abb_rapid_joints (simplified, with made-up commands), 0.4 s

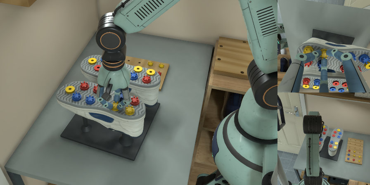R joints -15 13 115 -2 46 38, 402 102 211, 0 0 -100, 93 -37 0, 16, tips 0 -15 147, 15 7 146, -14 9 147. Torso joints 303. Base. Camera 144 714 895, 21 -69 -70, -95 -30 1
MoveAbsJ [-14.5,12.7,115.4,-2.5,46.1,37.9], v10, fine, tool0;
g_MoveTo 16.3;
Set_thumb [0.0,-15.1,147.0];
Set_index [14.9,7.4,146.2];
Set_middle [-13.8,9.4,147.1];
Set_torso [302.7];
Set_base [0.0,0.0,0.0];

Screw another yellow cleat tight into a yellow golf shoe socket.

MoveAbsJ [-14.7,12.9,115.1,-2.5,46.4,58.3], v10, fine, tool0;
g_MoveTo 1.3;
Set_thumb [0.0,-8.2,144.0];
Set_index [6.4,4.4,142.4];
Set_middle [-6.7,1.3,142.5];
Set_base [0.1,0.0,0.0];
